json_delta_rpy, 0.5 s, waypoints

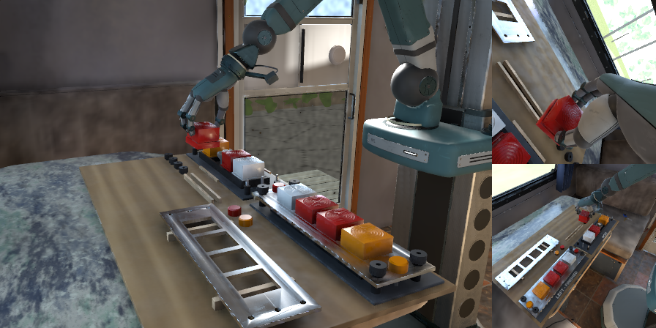R 599 -85 454, 10 -25 -96, 99 16 6, 50, tips 15 14 124, 24 79 125, 7 79 125. Base. Camera 941 862 681, -41 -86 -30, -90 43 0

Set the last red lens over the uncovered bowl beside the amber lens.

{"arm": {"position": {"x": -81.3, "y": -53.9, "z": -22.4}, "rotation": {"roll": 0.1, "pitch": -0.9, "yaw": -8.2}, "grip": 0.37, "thumb": {"thumb_x": 0.0, "thumb_y": 5.8, "thumb_z": 0.1}, "index": {"index_x": 0.0, "index_y": -2.2, "index_z": -0.1}, "middle": {"middle_x": -0.2, "middle_y": -3.2, "middle_z": -0.6}}, "base": {"forward": 0.1, "left": 0.0, "turn_left": 0.0}}
